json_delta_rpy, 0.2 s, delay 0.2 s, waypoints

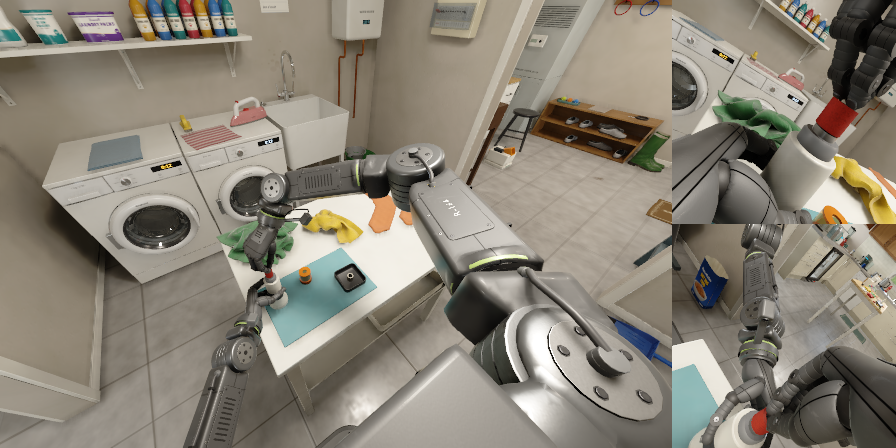R 516 -95 174, 0 0 -100, -37 93 0, 0, tips 13 36 104, 19 45 104, 5 43 104, -9 34 54, -18 32 49. L 518 -104 78, 22 -94 -25, -98 -22 -2, 25, tips 14 -19 104, 20 -55 105, 6 -58 105, -9 -36 47, -18 -35 43. Base. Head -33 43. Camera 123 -46 661, 61 -39 -69, -54 -84 0

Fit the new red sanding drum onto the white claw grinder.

{"right": {"position": {"x": 0.0, "y": 0.0, "z": -12.0}, "rotation": {"roll": 0.0, "pitch": 0.1, "yaw": 0.0}, "grip": 0.01, "thumb": {"thumb_x": 1.0, "thumb_y": 12.4, "thumb_z": -4.5}, "index": {"index_x": -0.4, "index_y": -2.2, "index_z": -0.9}, "middle": {"middle_x": 0.1, "middle_y": -3.8, "middle_z": -1.6}, "ring": {"ring_x": 0.0, "ring_y": 0.0, "ring_z": -2.7}, "little": {"little_x": 1.2, "little_y": 0.0, "little_z": -2.5}}, "left": {"position": {"x": 0.2, "y": -0.8, "z": -0.2}, "rotation": {"roll": -0.3, "pitch": 0.1, "yaw": 0.0}, "grip": 0.12, "thumb": {"thumb_x": -1.8, "thumb_y": -11.1, "thumb_z": -2.2}, "index": {"index_x": -1.5, "index_y": 4.9, "index_z": -0.4}, "middle": {"middle_x": 0.0, "middle_y": 4.1, "middle_z": -0.9}, "ring": {"ring_x": -0.1, "ring_y": 0.3, "ring_z": -0.5}, "little": {"little_x": 0.3, "little_y": 0.0, "little_z": 0.0}}, "base": {"forward": 0.2, "left": -0.3, "turn_left": 0.0}, "head": {"pan": 0.1, "tilt": 0.0}}
